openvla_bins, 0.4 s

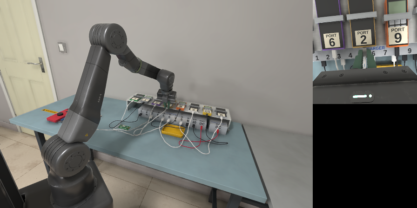R 69 15 973, 7 71 70, 94 18 -28, 10. Base. Camera 505, 5 -92 -40

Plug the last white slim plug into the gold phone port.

129 127 131 131 128 127 0 128 128 128
